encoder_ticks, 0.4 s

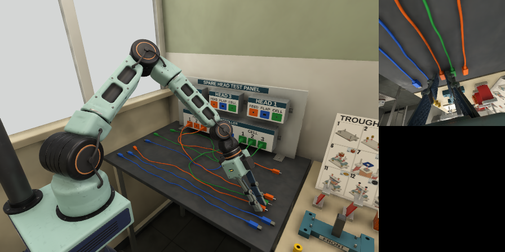R joints -14 54 -49 113 16 15 59, 430 -345 24, -2 -57 -82, 100 -2 0, 22. Torso joints 373. Base. Camera -134 -508 570, 71 57 -41, 62 -79 -3
1885,2658,1488,3337,2233,2220,2719,22,373,0,0,2048

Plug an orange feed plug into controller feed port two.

1886,2660,1489,3339,2234,2217,2720,12,373,0,0,2048
